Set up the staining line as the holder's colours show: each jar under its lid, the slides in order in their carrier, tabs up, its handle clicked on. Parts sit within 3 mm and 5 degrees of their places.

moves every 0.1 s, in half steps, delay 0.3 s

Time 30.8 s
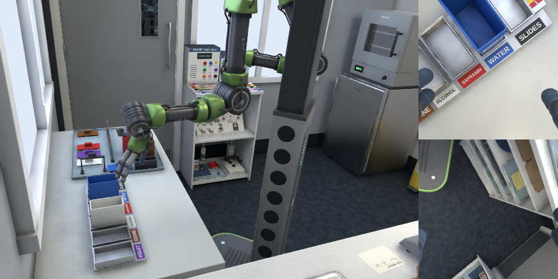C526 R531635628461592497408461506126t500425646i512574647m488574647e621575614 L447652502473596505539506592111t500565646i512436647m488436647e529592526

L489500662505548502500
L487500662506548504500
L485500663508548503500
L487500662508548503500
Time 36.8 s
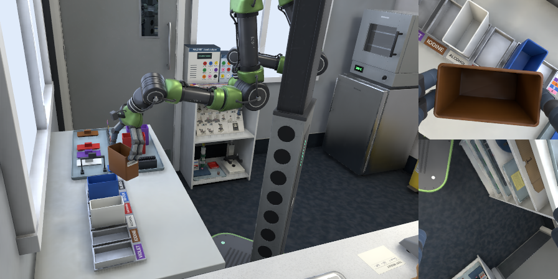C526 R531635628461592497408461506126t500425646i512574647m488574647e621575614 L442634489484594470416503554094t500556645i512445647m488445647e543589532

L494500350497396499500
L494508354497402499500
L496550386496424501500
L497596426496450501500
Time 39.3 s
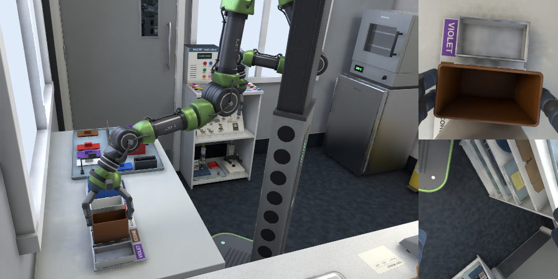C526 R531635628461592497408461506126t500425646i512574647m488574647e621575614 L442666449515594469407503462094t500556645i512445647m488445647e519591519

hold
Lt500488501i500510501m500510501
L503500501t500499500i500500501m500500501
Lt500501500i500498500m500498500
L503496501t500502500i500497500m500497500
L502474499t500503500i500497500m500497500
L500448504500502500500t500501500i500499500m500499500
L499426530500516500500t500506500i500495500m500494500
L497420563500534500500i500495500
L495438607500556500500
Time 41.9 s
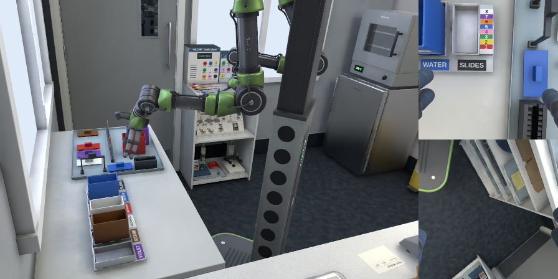C526 R531635628461592497408461506126t500425646i512574647m488574647e621575614 L435652539467594488476504597112t500565645i512437647m488436647e543590522

L484500672504596499500
L484500672504596499500
L482500673504596499500
L482498673501596497500
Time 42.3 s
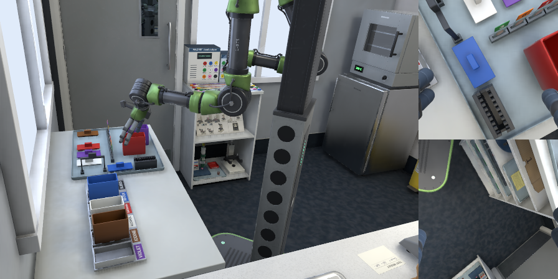C526 R531635628461592497408461506126t500425646i512574647m488574647e621575614 L433652567466594506529504596112t500565645i512437647m488436647e529592522

L485500667501592497500
L487520641501578497500
L492538604502558499500
L498536561502536499500
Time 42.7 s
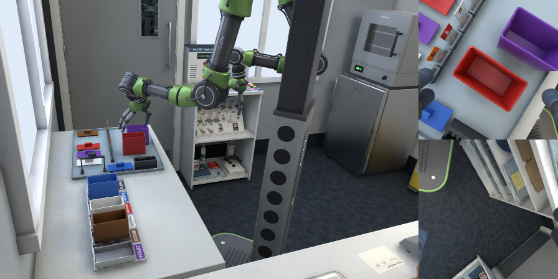C526 R531635628461592497408461506126t500425646i512574647m488574647e621575614 L430652595475594523574503567112t500565645i512437647m488436647e508590532

hold
L503506507
hold
hold
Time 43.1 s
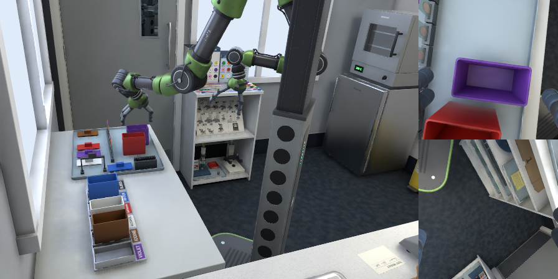C526 R531636629461592497408461506126t500425646i512574647m488574647e621575614 L428657615486594531593502536112t500565645i512437647m488436647e490582546

hold
L501520497498500501500
L501540497498498501500
L503546497
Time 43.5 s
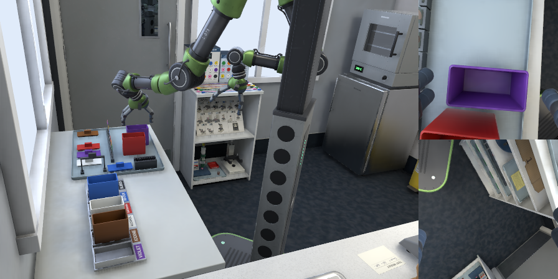C526 R531635628461592497408461506126t500425646i512574647m488574647e622575614 L429658616487594532594502533112t500565645i512437647m488436647e489581547

L503540497t500494501i500503500m500503500
L501528497i500504500m500504500
L501518497t500494501m500504500
Lt500496500i500504500m500504500
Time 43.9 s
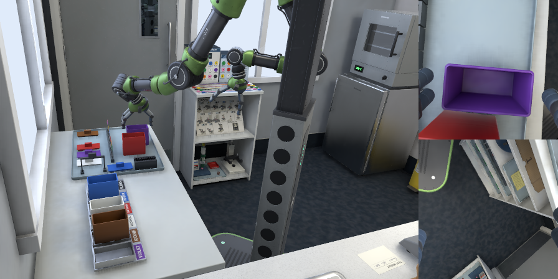C526 R531636629461592497408461506126t500425646i512574647m488574647e621575614 L429663616487594531594502534112t500565645i512437647m488436647e487580548

Lt500496500i500504500m500504500
L500500500i500504500m500504500
Lt500501500i500504500m500504500
Lt500496500i500502500m500502500
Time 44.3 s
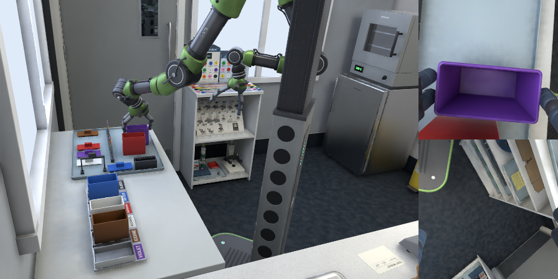C526 R531636628461592497408461506126t500425646i512574647m488574647e621575614 L429667616486594531594502534101t500559646i512441647m488441647e486579549

Lt500486501i500508501m500508501
L502484499t500476500i500515501m500515501
L502456499t500476500i500518501m500518501
L502416499t500476499i500520501m500520501
L503378497
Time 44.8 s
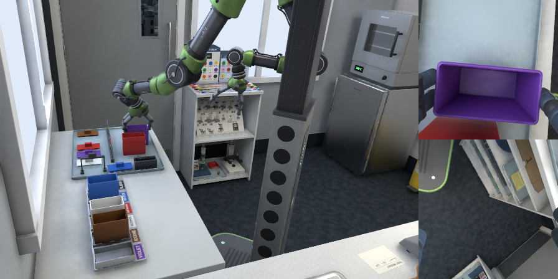C526 R531636628461592497408461506126t500425646i512574647m488574647e621575614 L428667616486594531594503534095t500556646i512443647m488443647e485579549

L505358481500492500500
L509356453500478500500i500521500
L514380417500460500500
L517418381500442500500
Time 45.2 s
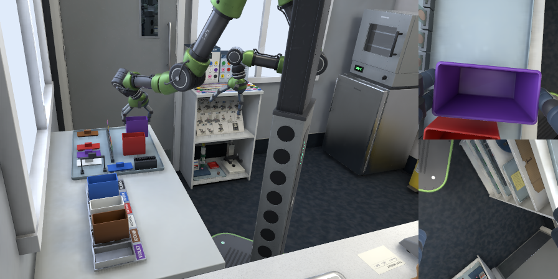C526 R531636629461592497408461506126t500425646i512574647m488574647e621575614 L428650616486594531594503535094t500554646i512443647m488443647e491582546

L522454354500428500500
L523478340500422500500
L523490336500418500500
L524496338500418500500
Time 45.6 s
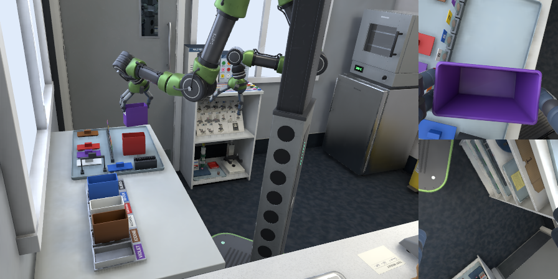C526 R531636629461592497408461506126t500425646i512574647m488574647e621575614 L430635603479594527584503554094t500555646i512443647m488443647e500587538

L524498338500416500500
L524500338500416500500
L521500337498416501500
L521500337498416501500
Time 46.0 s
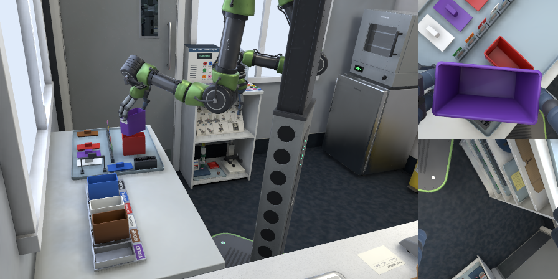C526 R531635628461592497408461506126t500425646i512574647m488574647e621575614 L433633576470594515551503586094t500555646i512444647m488444647e519591525

L519500337498416501500
L519500336498416501500
L519500336498418501500
L517500336498418501500
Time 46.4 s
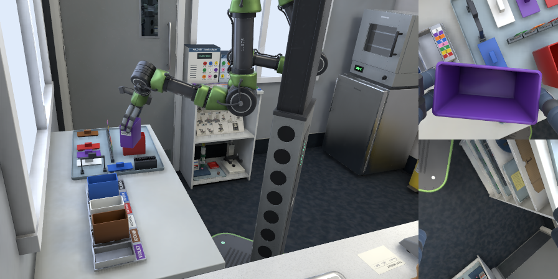C526 R531635628461592497408461506126t500425646i512574647m488574647e621575614 L436633549466594500507502600094t500555646i512444647m488444647e537591521

L517500336498416501500
L517500336497416499500
L516502334497416499500
L516502334497416499500
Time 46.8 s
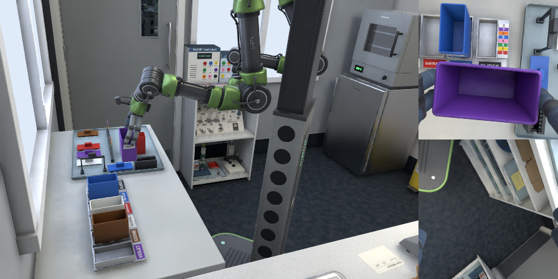C526 R531635628461592497408461506126t500425646i512574647m488574647e621575614 L439633523470594485461502592094t500555646i512444647m488444647e547589526

L514502333498416501500
L515500333498416501500
L515500333497418499500
L515500333497418499500
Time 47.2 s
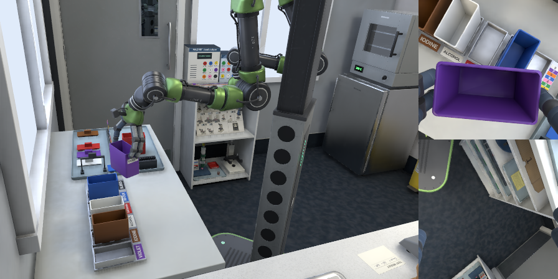C526 R531635628461592497408461506126t500425646i512574647m488574647e621575614 L442633496480594474424502565094t500555646i512444647m488444647e546589531

L513500331497418499500
L513500331497416499500
L513500331497416499500
L515502331497418499500
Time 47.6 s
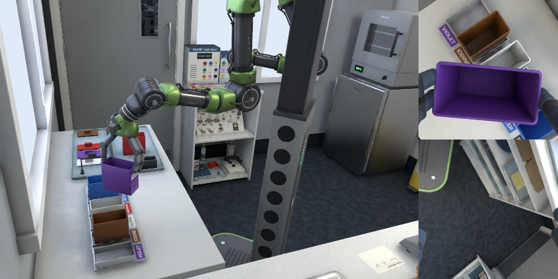C526 R531635628461592497408461506126t500425646i512574647m488574647e621575614 L445633469495595468403503524094t500555646i512444647m488444647e537590531

L512530356497430499500
L508578400497452499500
L505614447497474499500
L502624478
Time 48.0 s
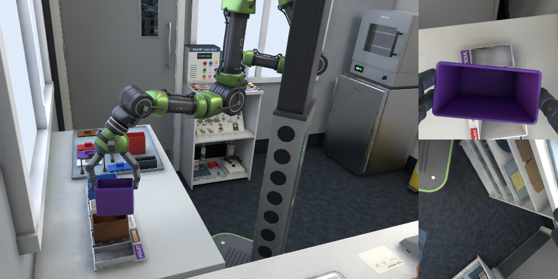C526 R531635628461592497408461506126t500425646i512574647m488574647e621575614 L448635439512594469404503473094t500555646i512444647m488444647e521592520

L502600493
L501562502
L501528502
hold
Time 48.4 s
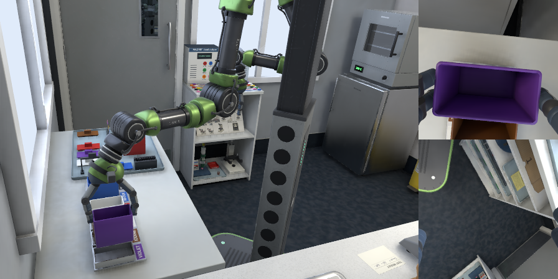C526 R531635628461592497408461506126t500425646i512574647m488574647e621575614 L448653432516594470408503462094t500555646i512444647m488444647e517591516

hold
hold
L501508502501500502500
L499518503501500504500
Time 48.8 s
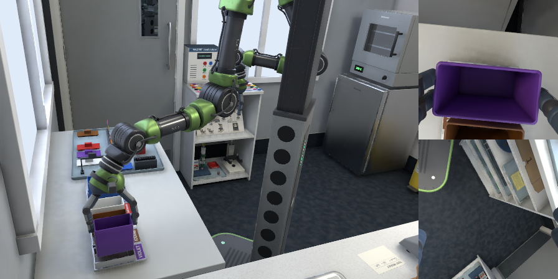C526 R531635628461592497408461506126t500425646i512574647m488574647e621575614 L448656432516594470407503462094t500555646i512444647m488444647e517591516

L498524501
L498524501
L500528500
L500530500
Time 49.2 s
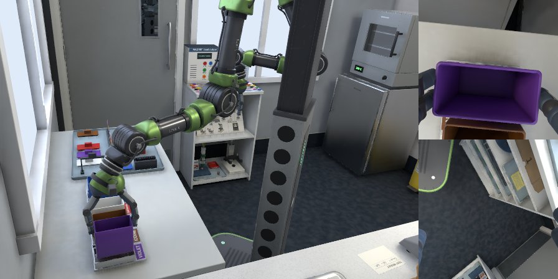C526 R531635628461592497408461506126t500425646i512574647m488574647e621575614 L448658433515594470407502462094t500555646i512444647m488444647e517591516

L501530502
L501524502
hold
hold
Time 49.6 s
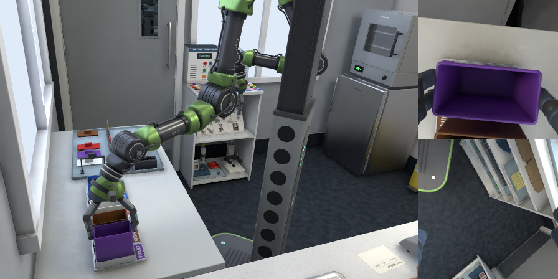C526 R531635628461592497408461506126t500425646i512574647m488574647e621575614 L448663432514595471407502462094t500555646i512444647m488444647e516591515

hold
hold
Lt500488501i500510501m500510501
L503500501t500499500i500500501m500500501
Lt500501500i500498500m500498500
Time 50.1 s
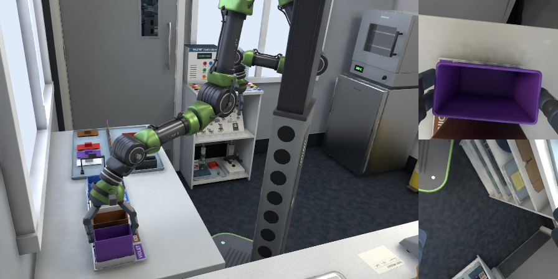C526 R531635628461592497408461506126t500425646i512574647m488574647e621575614 L448665433514595471407502462096t500556646i512443647m488443647e516591514

L503496501t500502500i500498500m500497500
L503474501t500503500i500497500m500497500
L501446504500502500500t500501500i500499500m500499500
L498424522500512500500t500507500i500495500m500495500
L496416551502528499500i500496500m500497500
L492436594503552501500m500497500
L490464631504574500500
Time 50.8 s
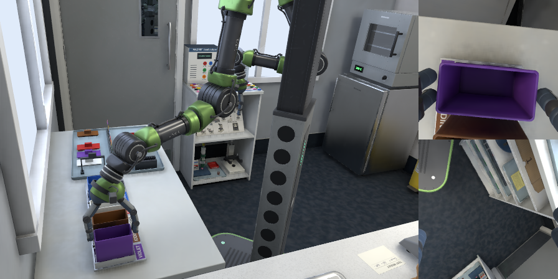C526 R531635628461592497408461506126t500425646i512574647m488574647e621575614 L448662433514595471407502462101t500558645i512440647m488440647e517591515

L486486656504588500500
L486494665504594500500
L485498667506596500500
L483500668506598500500
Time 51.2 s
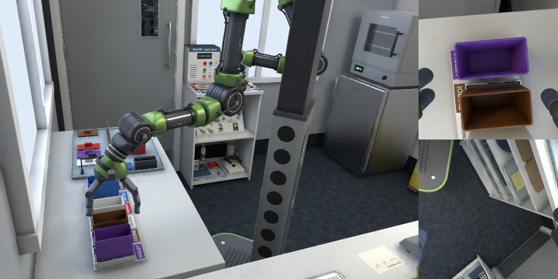C526 R531635628461592497408461506126t500425646i512574647m488574647e621575614 L446652448505595469400503491111t500565645i512436647m488436647e527592525

L483500668506598500500
L483500668506598498500
L483500668506598498500
L482500666505598496500
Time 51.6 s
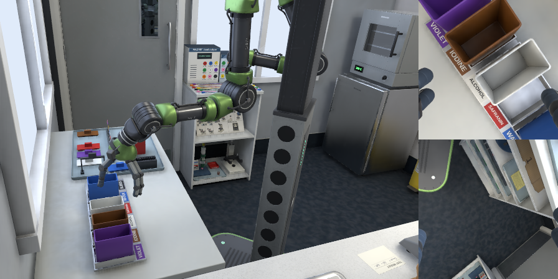C526 R531635628461592497408461506126t500425646i512574647m488574647e621575614 L444651472492596472407503537111t500565645i512436647m488436647e535591530

L483502668505598496500
L482502666505598496500
L480502667504598494500
L480500667504598494500
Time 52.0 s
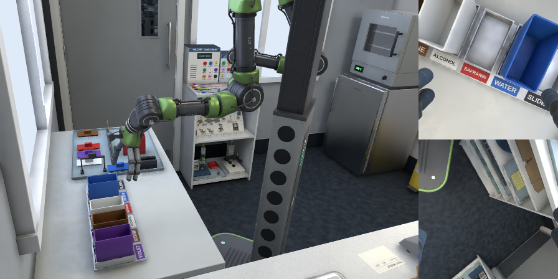C526 R531635628461592497408461506126t500425646i512574647m488574647e621575614 L441651499480596481440503580111t500565645i512436647m488436647e541590530

L480500667503598492500
L478500668502598493500
L479500670500598494500
L479500670500598494500
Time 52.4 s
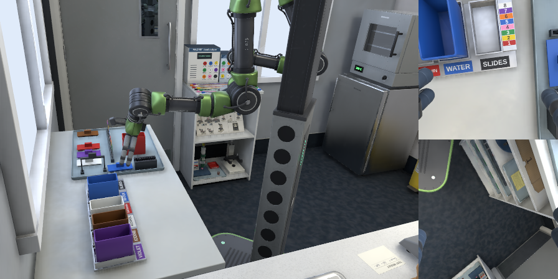C526 R531635628461592497408461506126t500425646i512574647m488574647e621575614 L437651526476597494491504600111t500565645i512436647m488436647e537591525

L479500670500598496500
L479500670500596494500
L479500670499596496500
L479502665499594496500
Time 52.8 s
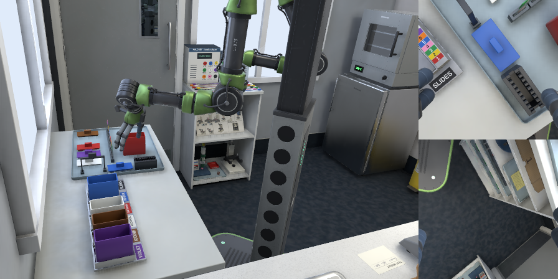C526 R531635628461592497408461506126t500425646i512574647m488574647e621575614 L434651553480598506544504590111t500565645i512436647m488436647e523592523

L484520638499580496500
L489538601499560496500
L496536560499534498500
L500522528500516500500
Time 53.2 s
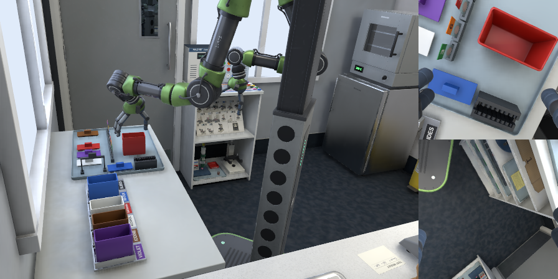C526 R531635628461592497408461506126t500425646i512574647m488574647e621575614 L430652584489598514587503549111t500565645i512436647m488436647e498587535

hold
L502500499
hold
hold
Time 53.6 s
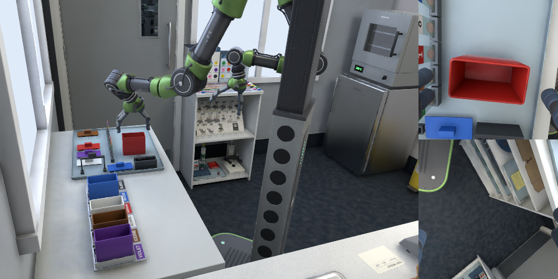C526 R531636629461592497408461506126t500425646i512574647m488574647e621575614 L429657594493599515595502530111t500565645i512436647m488436647e491584541

hold
hold
L499500498
hold
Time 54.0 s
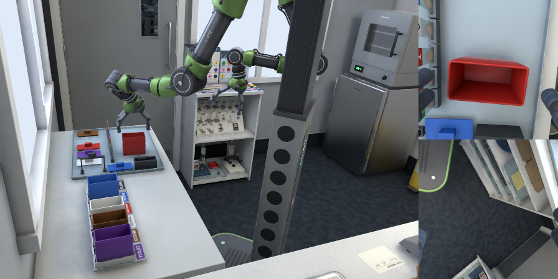C526 R531635628461592497408461506126t500425646i512574647m488574647e621575614 L429657594493598516595502530111t500565645i512436647m488436647e491583541

hold
hold
L502520499
L501538497
L501546497
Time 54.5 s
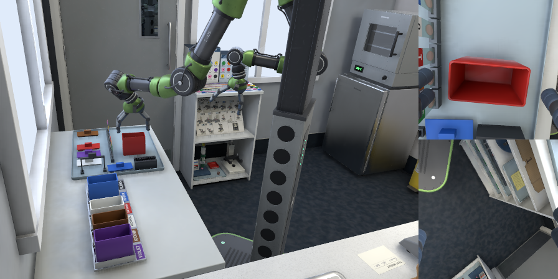C526 R531636628461592497408461506126t500425646i512574647m488574647e621575614 L429657594493598516595502530111t500565645i512436647m488436647e491583541

L501540497t500496500i500504500m500503500
L502528499501500502500t500495500m500504500
L504518499t500495500i500504500
Lt500495500i500504500m500504500
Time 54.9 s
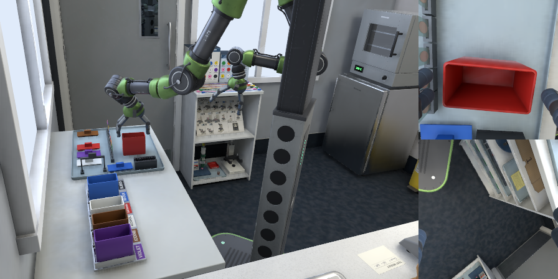C526 R531636629461592497408461506126t500425646i512574647m488574647e621575614 L429663594493599516595502530111t500565645i512436647m488436647e489583542

Lt500495500i500504500m500504500
Lt500495500i500504500m500504500
Lt500500501i500500499m500504500
Lt500496500i500503500m500502500
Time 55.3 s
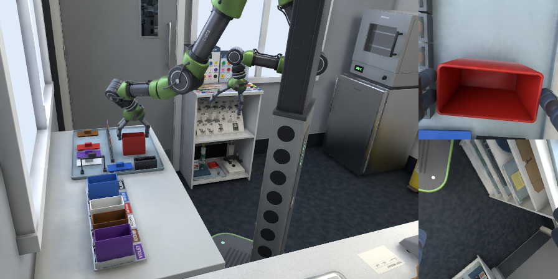C526 R531636628461592497408461506126t500425646i512574647m488574647e621575614 L429666594492598516595503530100t500558645i512441647m488441647e489582542

Lt500486501i500510501m500509501
Lt500476499i500517501m500515501
Lt500475499i500519501m500518501
L504498499t500475499i500521501m500520501
Li500522501m500521501
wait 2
L502470499
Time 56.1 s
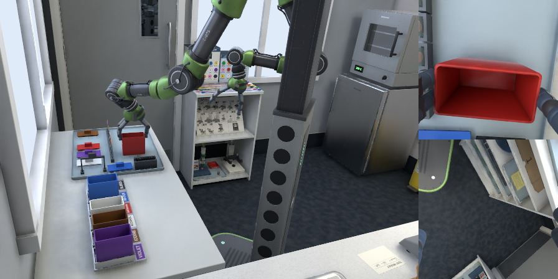C526 R531636628461592497408461506126t500425646i512574647m488574647e621575614 L429666594492598516595503530094t500554645i512443646m488443647e489582542

L502440499
L502404499
L502380499
L503366497505494507500
L503360497510488513500
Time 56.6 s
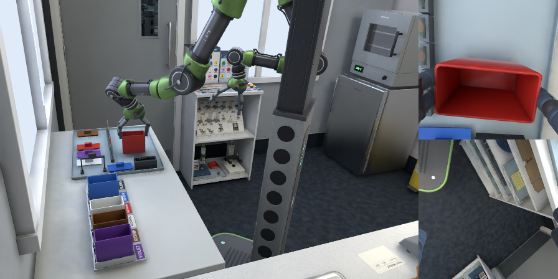C526 R531636628461592497408461506126t500425646i512574647m488574647e621575614 L429661594492598516595503530094t500554645i512443646m488443647e491584541

L505360496516480519500
L506360498520476522500
L507368495523476521500
L506384498522478517500
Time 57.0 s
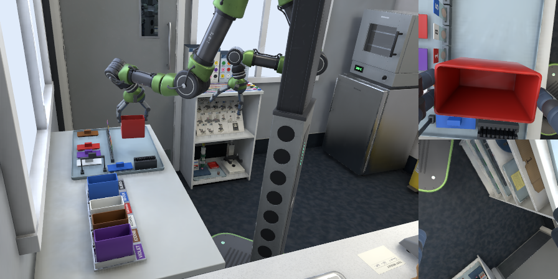C526 R531636628461592497408461506126t500425646i512574647m488574647e621575614 L429643594489598518594505533094t500554645i512443646m488443647e495585539

L504420499517484510500
L502456499
hold
hold
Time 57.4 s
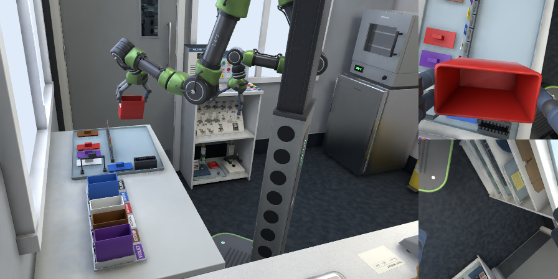C526 R531636628461592497408461506126t500425646i512574647m488574647e621575614 L429621594475593526588511546094t500554645i512443646m488443647e503588534

hold
hold
B502498503
B507490511
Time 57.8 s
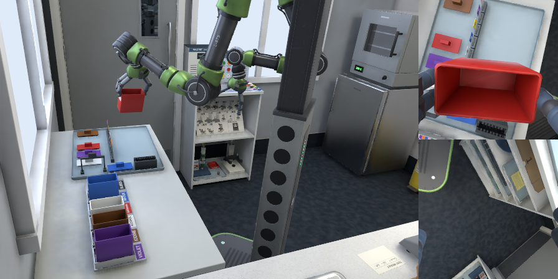C526 R531636628461592497408461506126t500425646i512574647m488574647e621575614 L429616594472591529586511549094t500554645i512443646m488443647e504589533

B514479522
B521469534
B528462543
B533455550
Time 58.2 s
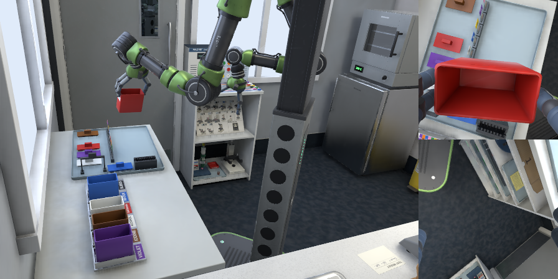C526 R529635630461592497408461504126t500425646i512574647m488574647e620575617 L428615593471591529585511551094t500554645i512443646m488443647e504589534

B536451555
B537450557
B537451556
L501500494 B535454552
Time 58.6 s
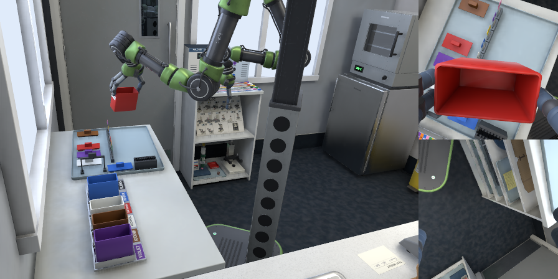C526 R516635646461592491408461492126t500425646i512574647m488574647e609575642 L421615596467591524577511562094t500554645i512443646m488443647e504589546

B530460547
B524467539
L506498494500500502500 B518475529
B511485517
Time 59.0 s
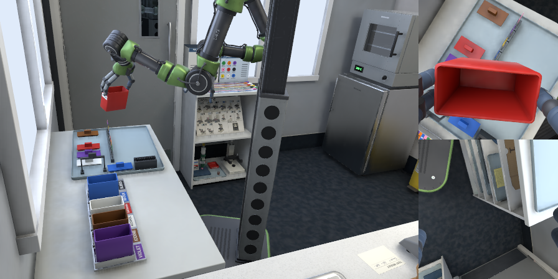C526 R495636663464592485411461477126t500425646i512574647m488574647e588575675 L410616598464591518566511574094t500554645i512443646m488443647e501589562

hold
hold
B500500500
R502504498 L502504498
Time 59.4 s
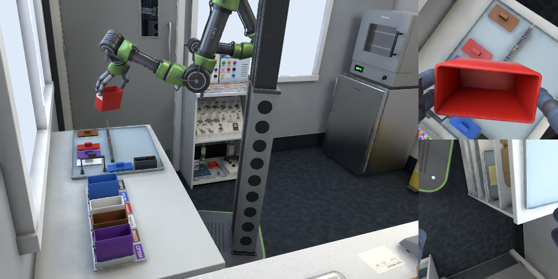C526 R486636669465592482413461470126t500425646i512574647m488574647e575575691 L405616597462591515560512579094t500554645i512443646m488443647e499589570

R498520504e498520494 L498518504e496518500
R496538504e498538500 L496538506e498536500
R500556504e500552500 L500554504e502552500
R502564500e500556500 L502562500e502556500
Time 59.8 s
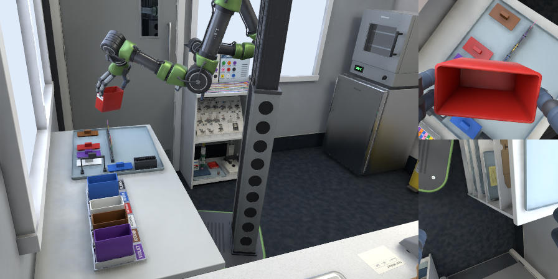C526 R486636667465592482413461470126t500425646i512574647m488574647e575575690 L406617596462591516560512579094t500554645i512443646m488443647e499589570

R504564498e500556500 L504562498e502556500
R504558496e500556500 L504558496e502556500
R504554498e500556500 L504554498e500556500
R502554500e500556500 L502552500e498556500
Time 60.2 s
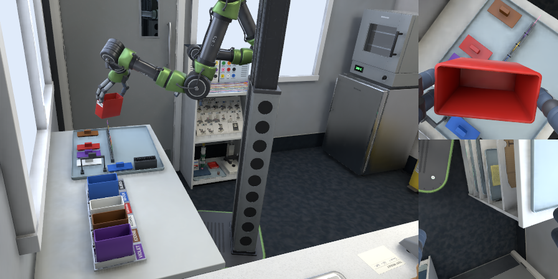C526 R486645668465592482413461470126t500425646i512574647m488574647e575582690 L405625597462591515560512579094t500554645i512443646m488443647e499596570

R500546500e500556500 L500546500e496556500
R502532500e500546500 L500530500e496546500
R502516500 L502514500
hold
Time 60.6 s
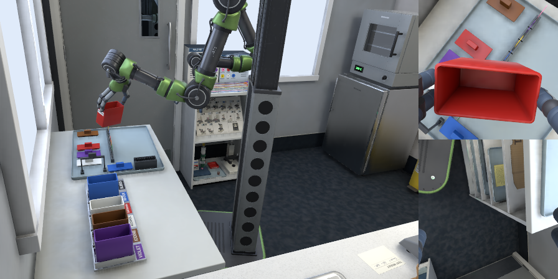C526 R486655668465592482413461470126t500425646i512574647m488574647e575593690 L406635596462591515560512579094t500554645i512443646m488443647e499607570

hold
hold
L509488474500484498500
L513478448500464496500
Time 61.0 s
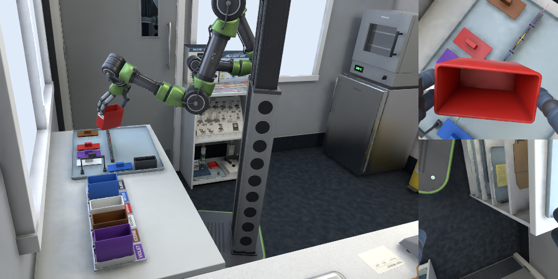C526 R486657668465592482413461470126t500425646i512574647m488574647e575597690 L406637596462591515560512579094t500554645i512443646m488443647e498610570

L520478412500440494500
L527486387500422494500
L531494369500412492500
L531496363500406492500
